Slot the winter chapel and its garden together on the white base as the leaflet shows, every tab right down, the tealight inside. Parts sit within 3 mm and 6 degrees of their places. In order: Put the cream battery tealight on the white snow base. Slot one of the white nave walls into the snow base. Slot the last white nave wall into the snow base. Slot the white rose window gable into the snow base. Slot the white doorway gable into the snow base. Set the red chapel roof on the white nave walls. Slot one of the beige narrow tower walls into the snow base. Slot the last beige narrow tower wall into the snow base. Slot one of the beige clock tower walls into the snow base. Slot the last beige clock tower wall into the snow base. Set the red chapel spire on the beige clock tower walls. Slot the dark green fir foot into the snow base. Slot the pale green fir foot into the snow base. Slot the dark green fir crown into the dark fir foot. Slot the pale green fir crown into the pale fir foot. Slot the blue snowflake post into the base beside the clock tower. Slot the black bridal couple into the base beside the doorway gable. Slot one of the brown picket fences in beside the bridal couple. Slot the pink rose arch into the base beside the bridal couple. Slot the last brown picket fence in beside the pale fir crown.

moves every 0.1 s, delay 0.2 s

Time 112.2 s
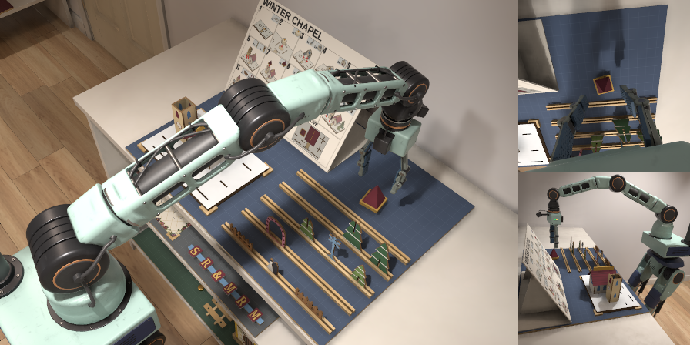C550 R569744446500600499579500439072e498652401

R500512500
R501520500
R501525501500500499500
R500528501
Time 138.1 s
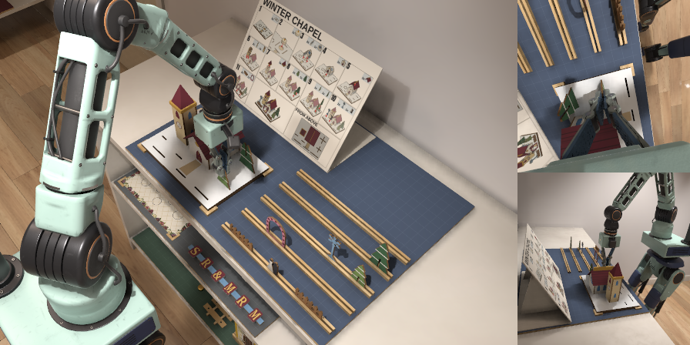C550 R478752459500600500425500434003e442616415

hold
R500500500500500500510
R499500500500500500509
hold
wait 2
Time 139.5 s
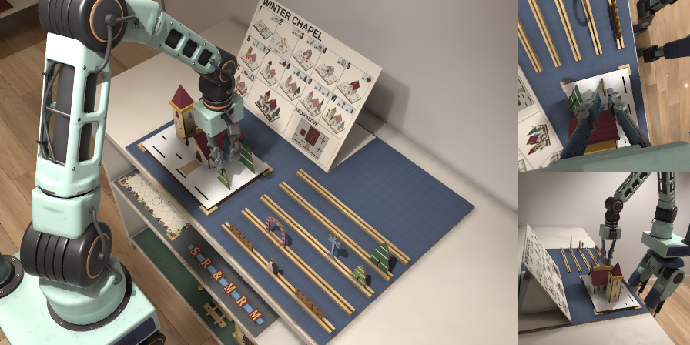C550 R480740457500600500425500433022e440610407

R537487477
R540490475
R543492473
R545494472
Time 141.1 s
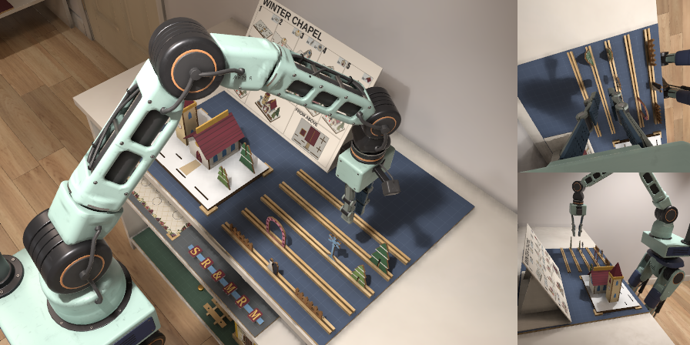C550 R554733411499600500425499433022e479623395

R522507484
R515506489
R508504494
R503503497
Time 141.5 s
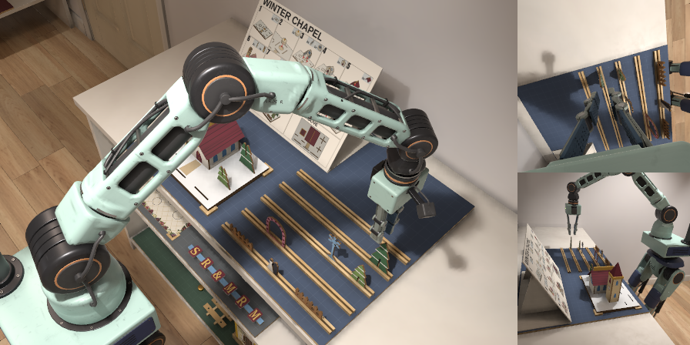C550 R565736402499600500425499433022e487630393

hold
hold
hold
R499505500
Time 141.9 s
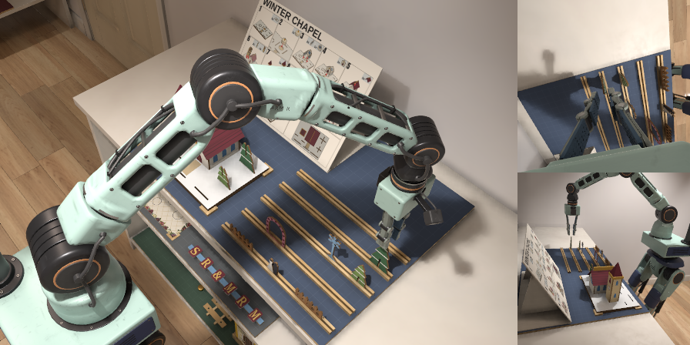C550 R567737401500600500425500433022e488630392

R499510500
R499514501
R500513501501500500500
R499511500
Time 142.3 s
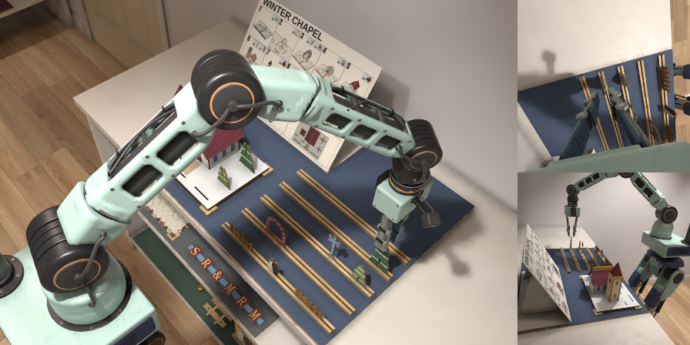C550 R566741401500600500425500433022e489631393

R500507499
hold
hold
R500499500500500500478
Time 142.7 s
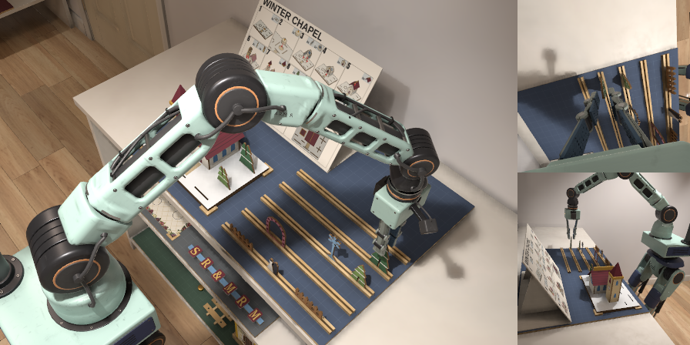C550 R566744401500600500425500433022e490633393

hold
hold
hold
hold
hold
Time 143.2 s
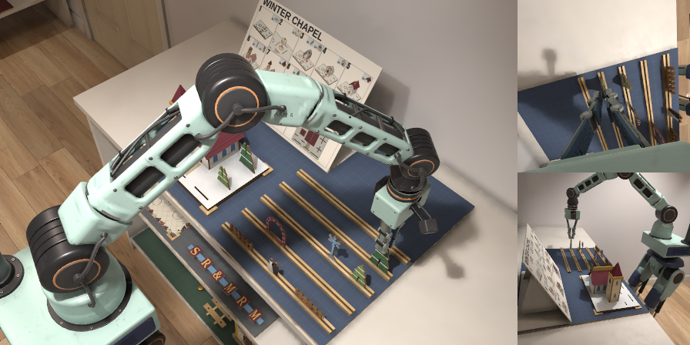C550 R566744401500600500425500433004e490632393

R500499500
R500493500
R501485499
R499480501500498500500
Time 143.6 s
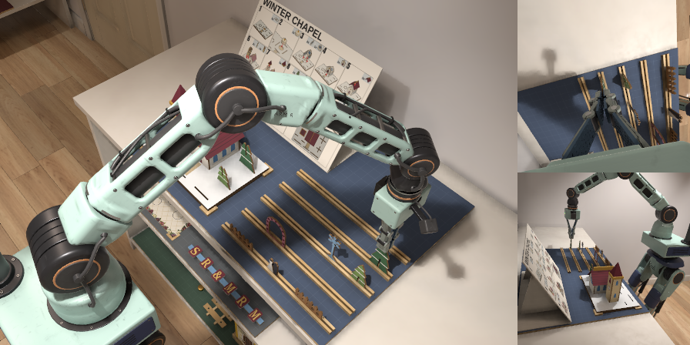C550 R566743401500600500425500433003e489632393

R496479504500495500500
R491479510499490500500
R486479516499487500500
R482480521500485500500
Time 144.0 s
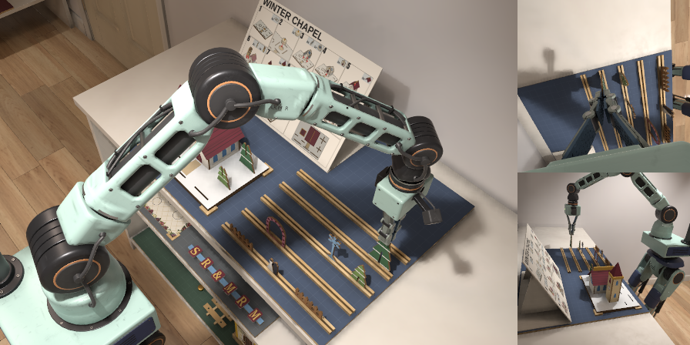C550 R565735402500600500429501429003e485627392

R478481524500483501500
R474482528500482501500
R471483531499481501500
R468483534500481500500
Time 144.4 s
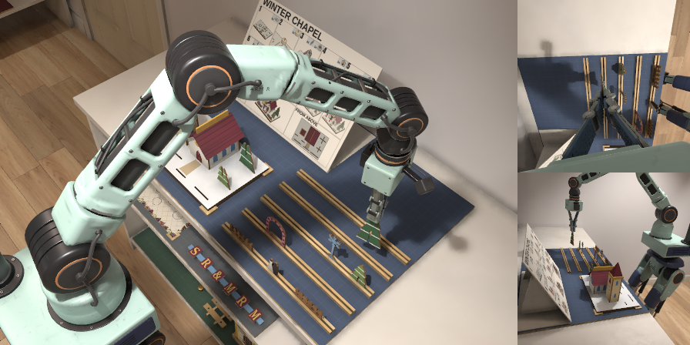C550 R557726412500600500448500414003e477620393

R465485536500481500500
R463487536500481501500
R463488537500481501500
R462490538500481501500
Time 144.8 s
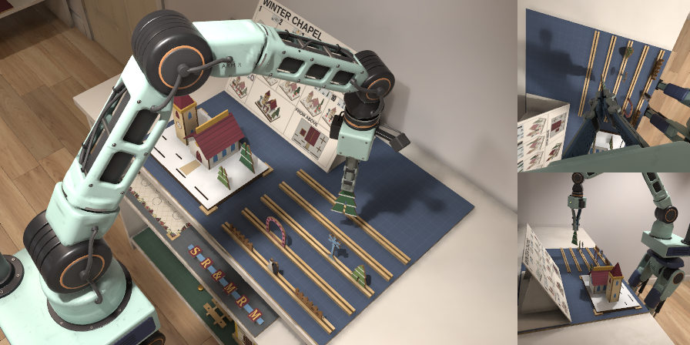C550 R542719427501600500475500403003e467614395

R462492537500481501500
R462493537500481500500
R463494535500481500500
R465496532500481501500
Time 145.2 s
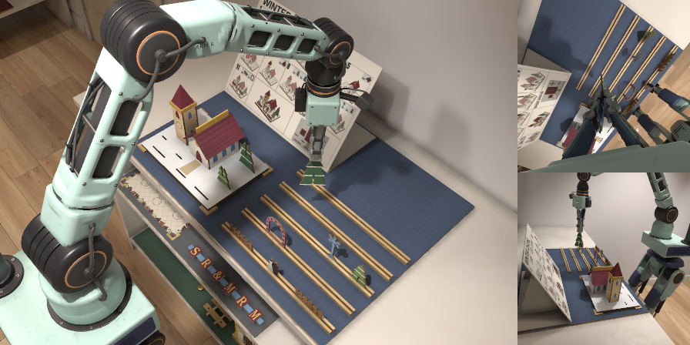C550 R525715443500600500505500400003e459611397

R465497531500481501500
R467498530500482500500
R469500527500482500500
R472501525501483501500
